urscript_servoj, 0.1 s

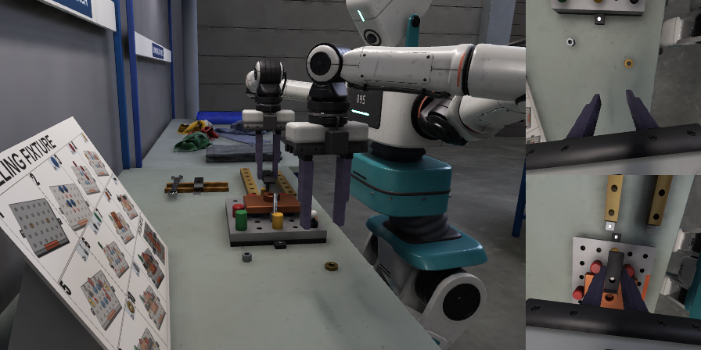R joints 97 27 -83 113 -80 97 2, 366 -66 112, 0 0 -100, -100 7 0, 28. L joints 137 72 -124 124 -73 92 145, 348 320 128, 0 0 -100, -99 -12 0, 52. Torso joints 331. Base. Camera 575 950 372, -18 -95 -25, -98 19 2
servoj([1.6849, 0.4657, -1.4426, 1.9748, -1.4026, 1.6938, 0.0283]) # right
rq_move(198) # right
servoj([2.3883, 1.2583, -2.1572, 2.1696, -1.2717, 1.6101, 2.5347]) # left
rq_move(152) # left
set_torso([0.331])
set_base([0.000, 0.000, 0.0000])

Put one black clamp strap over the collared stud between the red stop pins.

servoj([1.6612, 0.4698, -1.4654, 1.9870, -1.4351, 1.6695, 0.0302]) # right
rq_move(255) # right
servoj([2.3872, 1.2596, -2.1582, 2.1711, -1.2741, 1.6085, 2.5349]) # left
